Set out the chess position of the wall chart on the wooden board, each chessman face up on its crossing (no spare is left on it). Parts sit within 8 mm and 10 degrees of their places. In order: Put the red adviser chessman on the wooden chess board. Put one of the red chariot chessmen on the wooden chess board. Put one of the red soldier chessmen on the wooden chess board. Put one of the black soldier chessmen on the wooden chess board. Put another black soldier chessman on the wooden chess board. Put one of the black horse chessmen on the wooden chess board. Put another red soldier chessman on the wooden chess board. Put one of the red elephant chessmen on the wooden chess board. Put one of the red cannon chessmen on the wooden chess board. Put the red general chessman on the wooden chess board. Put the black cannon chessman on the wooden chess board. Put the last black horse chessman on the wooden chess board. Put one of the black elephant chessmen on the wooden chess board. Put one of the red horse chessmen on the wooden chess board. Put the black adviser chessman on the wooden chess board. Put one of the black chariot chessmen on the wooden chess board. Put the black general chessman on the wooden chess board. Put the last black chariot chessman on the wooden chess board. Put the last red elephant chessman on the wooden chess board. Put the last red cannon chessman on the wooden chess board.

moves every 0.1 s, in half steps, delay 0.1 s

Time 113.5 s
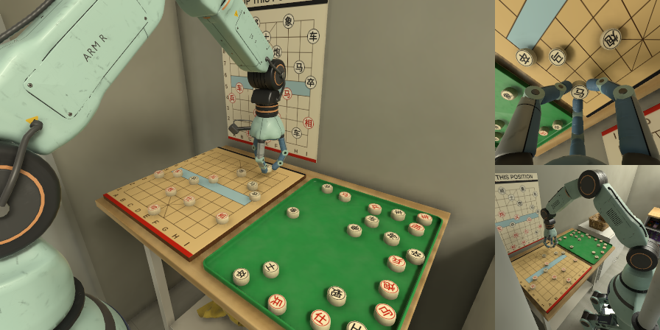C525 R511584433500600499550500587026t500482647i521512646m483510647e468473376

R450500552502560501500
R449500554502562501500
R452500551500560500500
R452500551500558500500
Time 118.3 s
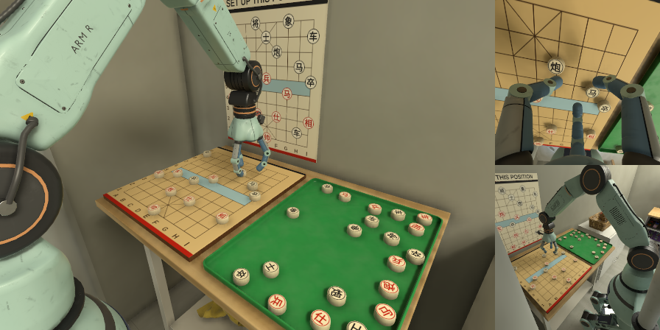C525 R499584429500600501548501413053t500465647i530518646m471517647e463466373

R566504404498504499500
R566508404498504499500
R560508412499504502500
R553510422499504502500
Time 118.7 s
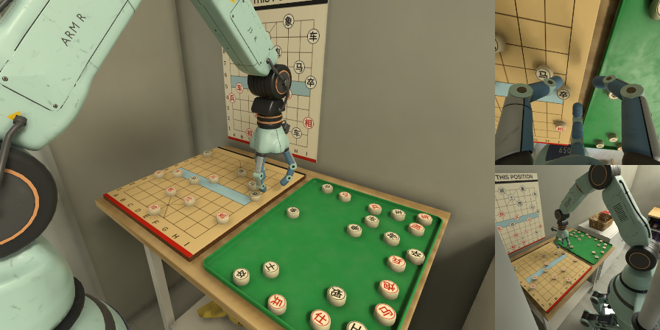C525 R514585408500600501546501411053t500465647i530518646m471517647e468463364

R544512435498504499500
R532514454
R521512471
R510506488
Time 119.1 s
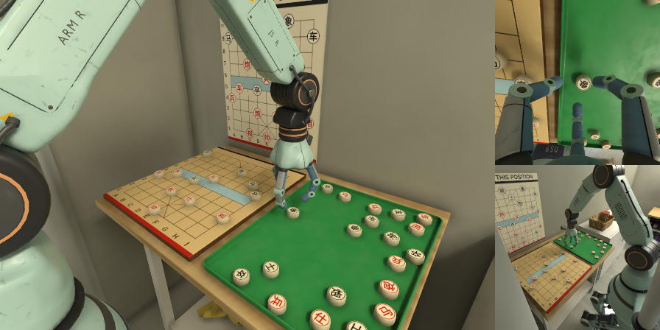C525 R523588394499600500544501410053t500466647i530518646m471517647e474463359

hold
hold
R499510502t500505500i496498500m504497500
R499522502
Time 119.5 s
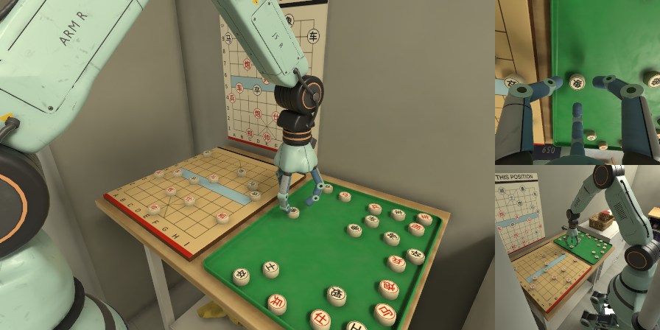C525 R525589392500600500544500410053t500466647i530518646m471517647e474463359

R499526502t500505500i497498500m504497500
R500524500t500505500i497497500m505498500
R500518500t500505500i497497500m505498500
R500512500t500505500i497498500m505498500
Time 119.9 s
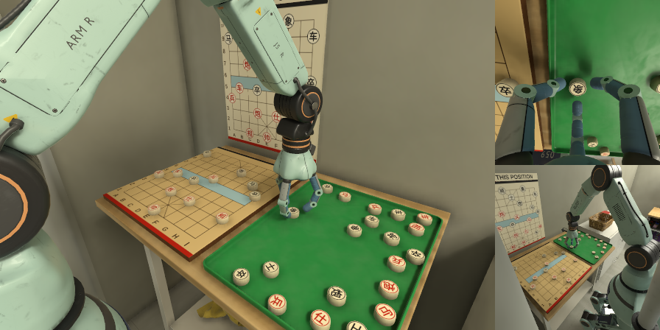C525 R525594392500600500544500410042t500471647i526515646m475514647e476466361

R500508500t500505500i496498500m504497500
Rt500505500i496498500m504497500
Rt500505500m504497500
Rt500505500i496498500m505498500
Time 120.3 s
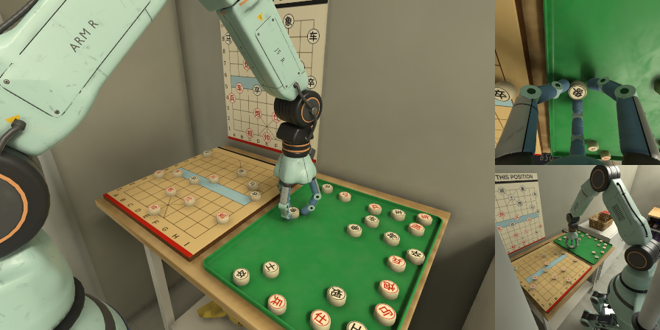C525 R525596392500600500544500410031t500478647i522513646m480511647e477467361

Rt500505500i496498500m505497500
R500498500t500502499i498499499m503498498
R500494500t500504497i495497497m506496496
R500486500
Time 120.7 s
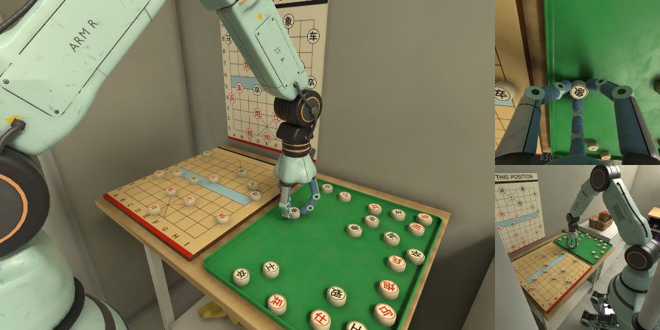C525 R525595392500600500544500410027t500480647i521512647m482510647e477467361

R500474500t500504498i495497498m506497497
R500468500
R500478500
hold
